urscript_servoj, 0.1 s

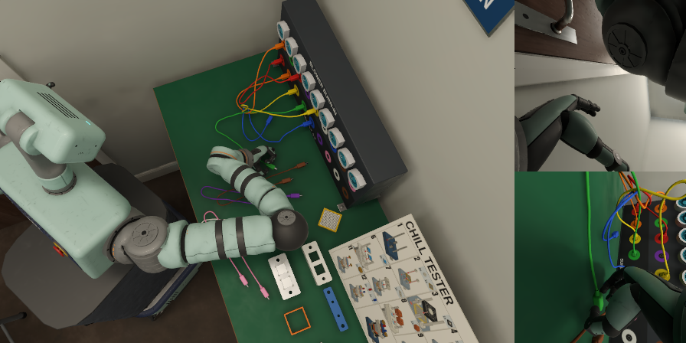R joints 94 72 -98 132 66 -112 105, 501 -281 803, 11 -63 -77, 98 18 0, 14, tips 14 21 91, 14 59 91, 5 37 63. L joints -30 23 -18 144 0 80 27, 238 229 1001, 48 -50 72, -5 -83 -55, 81, tips 13 10 103, 18 -89 104, 3 -90 105. Torso joints 138. Base. Camera 187 -480 1875, 24 20 -95, 63 -78 0
servoj([1.6394, 1.2513, -1.7038, 2.3030, 1.1512, -1.9518, 1.8386]) # right
rq_move(209) # right
set_thumb([0.014, 0.021, 0.091]) # right
set_index([0.014, 0.059, 0.091]) # right
set_middle([0.005, 0.037, 0.063]) # right
servoj([-0.5223, 0.4090, -0.3126, 2.5069, -0.0002, 1.3877, 0.4795]) # left
rq_move(0) # left
set_thumb([0.013, 0.010, 0.103]) # left
set_index([0.018, -0.089, 0.104]) # left
set_middle([0.003, -0.090, 0.105]) # left
set_torso([0.138])
set_base([0.000, 0.000, 0.0000])

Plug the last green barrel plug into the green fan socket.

servoj([1.6386, 1.2515, -1.7036, 2.3026, 1.1488, -1.9489, 1.8372]) # right
rq_move(212) # right
set_thumb([0.014, 0.023, 0.091]) # right
set_index([0.014, 0.056, 0.091]) # right
